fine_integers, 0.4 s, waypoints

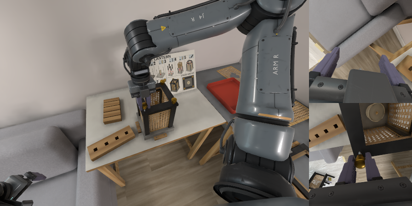R 390 -353 283, -9 8 -99, -68 -73 0, 24. L 638 95 127, 25 -7 -96, 0 -100 7, 94. Base. Head -63 48. Camera 196 -70 684, 30 -59 -75, -89 -46 0
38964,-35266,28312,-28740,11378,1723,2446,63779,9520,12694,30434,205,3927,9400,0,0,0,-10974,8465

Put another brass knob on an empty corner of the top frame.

38964,-35266,26712,-28728,11378,1699,4,63770,9524,12714,30433,182,3902,9400,32,36,3,-10983,8466
